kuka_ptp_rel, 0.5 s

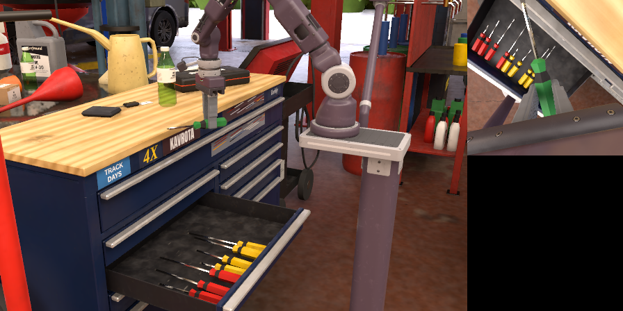R joints -18 34 -15 107 14 40 -58, 487 3 406, 1 0 -100, 79 -61 0, 25. Camera -206 1200 801, 43 -84 -34, -89 -45 -1

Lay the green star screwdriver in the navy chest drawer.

PTP_REL {A1 9.91, A2 10.48, A3 7.01, A4 13.54, A5 12.77, A6 -24.29, A7 -1.86}
GRIP(0.0)
